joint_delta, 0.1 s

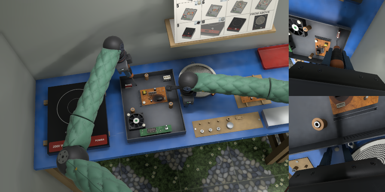R joints 57 26 -78 95 -120 90 -16, 735 -1 13, 0 -1 -100, 99 -13 0, 32. L joints 61 36 -59 79 76 -93 118, 904 240 152, -6 -20 -98, 99 -13 -3, 29. Torso joints 767. Base. Camera 105 317 1415, 46 -8 -89, -26 -96 -5

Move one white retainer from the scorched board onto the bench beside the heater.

R500500500500500500500499 L498499499499498502500471 B500500500
